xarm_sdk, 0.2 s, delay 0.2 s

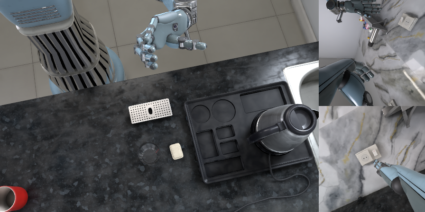R 576 -44 312, 16 89 -44, 97 -23 -11, 54, tips 57 140 60, 29 204 87, 5 218 92, -20 206 87, -45 175 77. L 487 392 453, 74 39 55, -25 92 -31, 108, tips 16 -23 126, 25 -155 127, 6 -155 127, -11 -156 122, -28 -156 103. Camera 764 287 1055, -27 6 -96, 21 98 1
right.set_servo_cartesian([575.9, -44.2, 311.9, -165.3, -63.3, 63.2])
right.set_gripper_position(426)
right.move_thumb(56.8, 140.3, 60.3)
right.move_index(29.2, 204.2, 87.2)
right.move_middle(4.7, 217.6, 92.0)
right.move_ring(-20.0, 206.2, 87.5)
right.move_little(-44.6, 175.4, 76.7)
left.set_servo_cartesian([487.0, 392.3, 452.8, -29.8, 51.1, -8.8])
left.set_gripper_position(850)
left.move_thumb(16.1, -22.8, 126.3)
left.move_index(24.8, -155.2, 127.3)
left.move_middle(6.5, -155.2, 127.3)
left.move_ring(-11.4, -155.9, 122.4)
left.move_little(-27.9, -155.8, 103.0)

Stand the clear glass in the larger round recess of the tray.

right.set_servo_cartesian([576.0, -44.7, 311.8, -165.3, -63.3, 63.2])
right.set_gripper_position(425)
right.move_index(29.3, 204.2, 87.3)
right.move_middle(4.8, 217.9, 92.1)
right.move_ring(-20.1, 206.3, 87.2)
right.move_little(-44.6, 175.4, 76.6)
left.set_servo_cartesian([595.0, 421.3, 316.4, -105.4, 35.6, -70.3])
left.move_index(24.9, -155.3, 127.3)
left.move_middle(6.5, -155.1, 127.3)
left.move_little(-27.9, -155.7, 103.1)
